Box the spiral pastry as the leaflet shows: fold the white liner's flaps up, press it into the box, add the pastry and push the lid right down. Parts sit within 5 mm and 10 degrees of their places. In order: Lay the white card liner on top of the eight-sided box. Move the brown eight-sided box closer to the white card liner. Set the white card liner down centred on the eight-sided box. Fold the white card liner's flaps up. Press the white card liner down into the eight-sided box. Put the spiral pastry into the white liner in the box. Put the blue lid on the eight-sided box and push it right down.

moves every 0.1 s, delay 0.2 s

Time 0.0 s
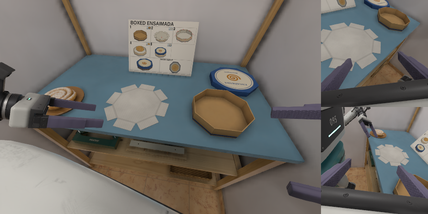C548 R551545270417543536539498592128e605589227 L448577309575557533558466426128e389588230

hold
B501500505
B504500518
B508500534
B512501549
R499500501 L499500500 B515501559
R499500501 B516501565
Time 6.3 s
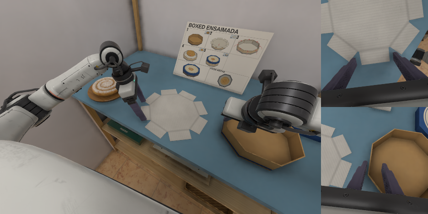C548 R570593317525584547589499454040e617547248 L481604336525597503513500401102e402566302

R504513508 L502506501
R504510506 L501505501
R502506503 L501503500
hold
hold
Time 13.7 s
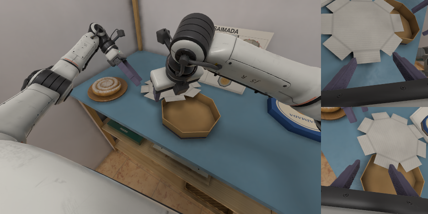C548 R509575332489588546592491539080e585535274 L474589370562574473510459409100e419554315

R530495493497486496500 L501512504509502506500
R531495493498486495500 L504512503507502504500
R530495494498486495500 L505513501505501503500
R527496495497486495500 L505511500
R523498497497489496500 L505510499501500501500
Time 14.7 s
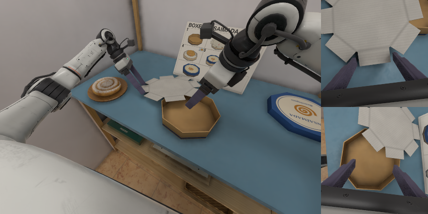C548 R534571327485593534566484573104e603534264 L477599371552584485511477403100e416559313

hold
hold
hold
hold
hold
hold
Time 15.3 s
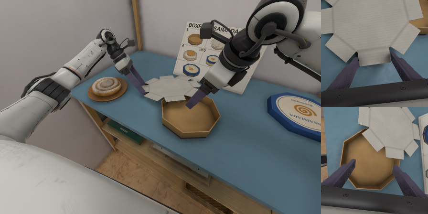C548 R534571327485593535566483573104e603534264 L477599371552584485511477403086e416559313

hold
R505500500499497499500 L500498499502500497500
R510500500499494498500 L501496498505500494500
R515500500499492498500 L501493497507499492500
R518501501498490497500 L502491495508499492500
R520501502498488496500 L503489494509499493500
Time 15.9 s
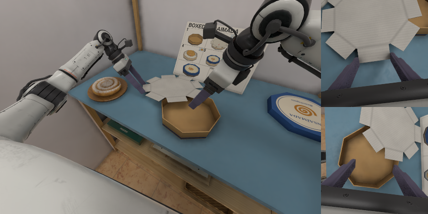C548 R539571327484594531558483580104e605534262 L478596370559581493510484402086e411561309

R520501502498487496500 L504488493510499494500
R522502503498487496500 L505488489508499496500
R522502505498487495500 L507489483506500498500
R522502507498486495500 L509491477504501499500e487504488
R522502508497486495500 L511493472502501499500
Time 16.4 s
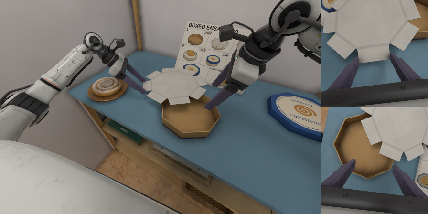C548 R551572330485596524535482592104e607533260 L481590364564577506511499401086e399564301

R521502509497486495500 L513495468501502500500
R520502510498486495500 L513496466500502500500
R520503511498487495500 L514498465499502500500
R520503512498487495500 L514499466499502499500
R519503512499488496500 L513500467499502499500
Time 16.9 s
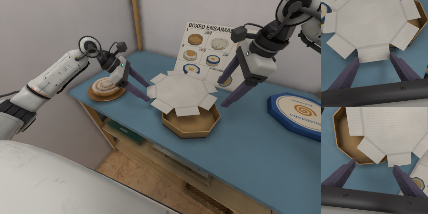C548 R561574334488598516510485598104e605531262 L487588348564577506509501400086e394565295

R517504512499489496500 L512500469500502500500
R514504511499490496500 L511500474500502500500
R510503509499492497500 L508501480
R506501505 L505501489
R502500501500499499500 L502500496
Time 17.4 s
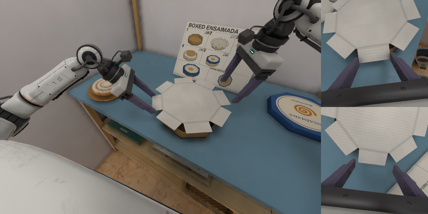C548 R570575340492599511489488599104e600529265 L494588332564576504506501400086e391565293

L500500499500501500500
hold
hold
R500500500500499499500 L500505501500500501500
R500501501501497499500 L500510501500500503500
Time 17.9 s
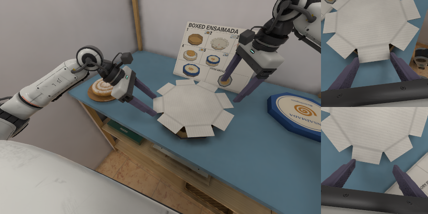C548 R570575341492599511488488599104e600529266 L494588331564576504505501400086e391565293

R500502501501496499500 L500512500500500503500
R501502501500497499500 L500511500500500503500
R500502501500497498500 L500510500
R500502502500497498500 L500508500500500501518
R500502502500497499500 L500505500
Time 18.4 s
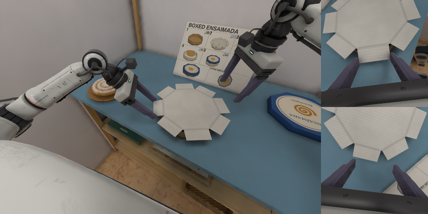C548 R570577341495599511481488597104e599529266 L494595331560580504505501400086e393567293

R501502502
R500503502500498499500 L500501500
R500504503500497499500
R500504503500497499500
R501503503500498499500 L500499500
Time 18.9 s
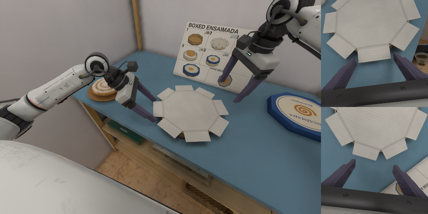C548 R571578343496599511476489596104e598529267 L494596331560580504505501400104e393567293

R501503503500498499500 L500497500
R500504503499497499500 L500494500
R500504503499497499500 L500490499500499501500
R500504503500498499500 L500487498499498502500
R501505504500498499500 L500487496498497505500
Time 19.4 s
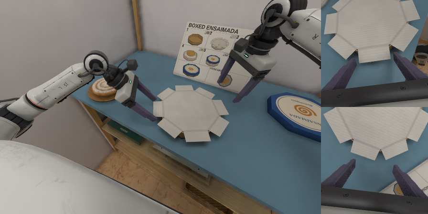C548 R571580344497600509472490595104e596529268 L494593331560580504506501400104e393566294

R501505505499497499500 L499489493498496508500
R501506505499497499500 L498494490497494511500
R501506505499497499500 L498499488497492513500
R502507505499497499500 L498502486497492514500
R501507505500497499500 L498502486496492515500
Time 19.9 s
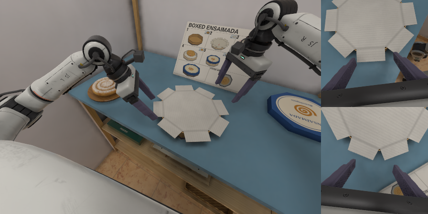C548 R571583347498600508467492594104e592530270 L494589327545589505516498401104e400564302

R501507506500497499500 L498502486496491515500e526491520
R501507507499497499500 L498502486496491515500e524486519
R501508507499497499500 L497501486496491515500e522484517
R501509507499497499500 L497501486496492514500e523482515
R501512506499497499500 L499505488497493513500e520483513
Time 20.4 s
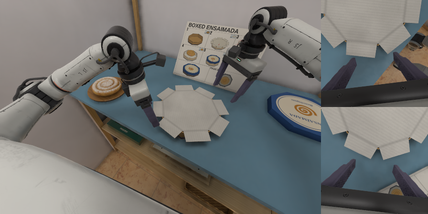C548 R572587350499600506461494592104e587531273 L492590319518598504533497406104e414558312

R499514504498497499500 L500509491498494511500e516486510
R499516502 L500513494498496507500e509491505
R498518501499499500500 L502516496498498504500e503492503
R497518500 L503516499499499502500e500492502
R497516500499500500500 L503514501e497493501
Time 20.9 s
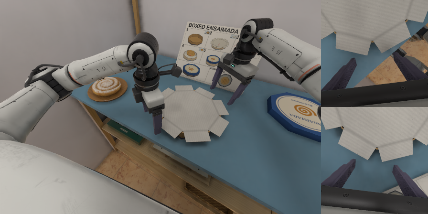C548 R571595352500600503457497590104e580533275 L492595315500600500543500410104e421551317

R499508500 L501509501
L500503500
R500500500
hold
L501500500
R497500498 L503500501
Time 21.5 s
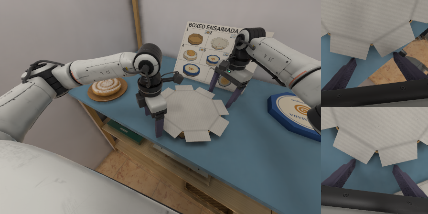C548 R571599352500600502457498590104e579535276 L493599315500600500543500410104e420549317

R495500497499500500500 L505500502e503494502
R495499497 L505498503e503489503
R495497497499500500500 L505496503e503489503
R495494497499501500500 L505494502e502492502
R495492498 L505493502e503490502
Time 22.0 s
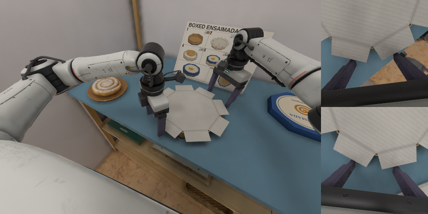C548 R568598350500600501457499590104e580535276 L495598316500600500543500410104e422545318

R494490498 L506490502e502489502
R492490497 L507489502e503490502
R490489497499499502500 L508488504e506490503
R489490496 L509489504501500498500
R487491496 L511489505
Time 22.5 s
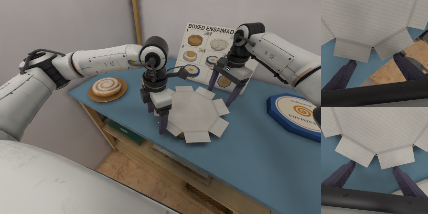C548 R568593350501600501458500591104e580533276 L497594316499600499543500410104e424540319

R485491496499498503500 L512491505501500497500
R486494495498499503500 L512493505501500497500
R488496495498499503500 L511494505501500497500
R489496495 L510495505501500498500
R490496495499500502500 L510496505501500498500
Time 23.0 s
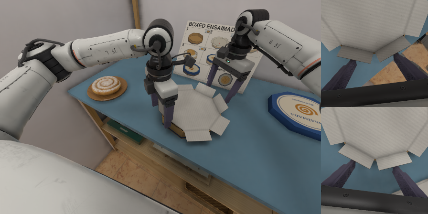C548 R562587347497600499457500590104e580530275 L502587319503600501543500410104e427537320

R491497496 L509498504
R494499497 L506499503
R501501501500500499500 L498500500500500501500
R510502504501500498500 L490502496500500502500
R516502507501500498500 L484503493499500502500e488495497
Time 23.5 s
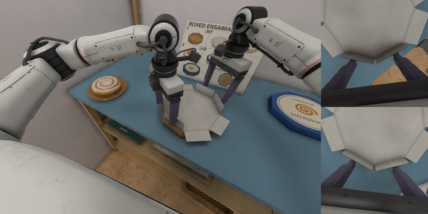C548 R559586346496600498457500590104e580530275 L505586320504600502543500410104e429536320

R520502507501501498500 L480503493499501502500e483489497
R521503503501504498500 L479503497499504502500e481491496
R521502497501508498500 L479502502499508501500e482498496
R519499490500512499500 L482499510499512501500e483500496
R515501483500514500500 L485500516500514501500
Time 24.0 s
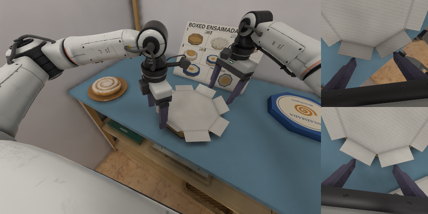C548 R570588347500600500465500594104e583531274 L494589319500600500535500406104e420534318

R510501479500516500500 L490500522500516500500
R507500475500518500500 L494500525500518500500
R503499473500518501500 L496500527500518500500
R501500472499518501500 L499500527500518500500
R499500473499518501500 L501500527500518500500
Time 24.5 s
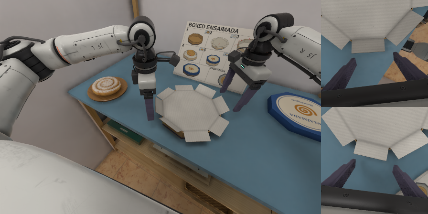C548 R575588334500600501497499600104e600534266 L489588332500600500503500400104e416535317

R498500473499518500500 L502500527501518500500
R496500473499518500500 L505500526501518500500
R493500474499518501500 L507500526501518500500
R492500475499518501500e512501488 L508500526501518500500
R490500475499518500500e511494489 L510500525501518500500
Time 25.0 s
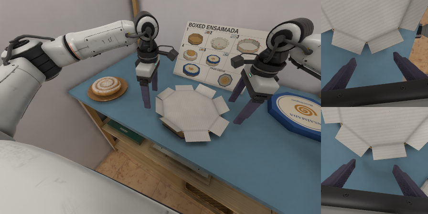C548 R573588321500600501528499596104e610536257 L491588345500600500472500404104e422535319

R488500475499518500500e510494489 L512500524501518500500
R487500476499518501500 L513500523500518500500
R485500478499518501500 L515499523501518500500
R484501478499519500500 L516500522501518500500
R483501479500518500500 L517500521501518500500
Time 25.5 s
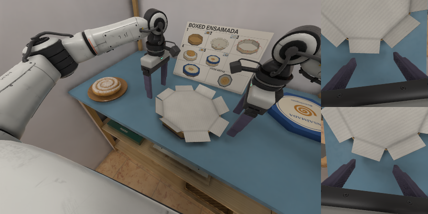C548 R566589308500600500559500581104e615535252 L497589358500600499441499419104e434534321

R482501480500518500500 L518501520501518500500
R481501481499518501500 L520502519501518499500
R480502483499517501500 L521503517501518499500
R481506487500515500500 L519505513501515500500
R483510491500513500500 L516509510501512500500
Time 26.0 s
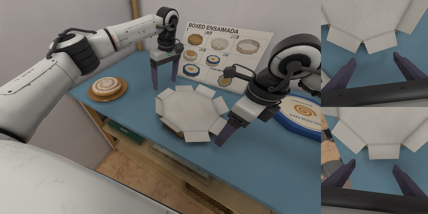C548 R556590297500600500583500556104e615536252 L508590369500600499417500444104e450532321

R488514495499509500500 L512514506501509500500
R492516498499505501500 L508517503500506500500
R495517500500502501500 L505517501
R499515501 L502515499
R500509501500500500500 L500509499
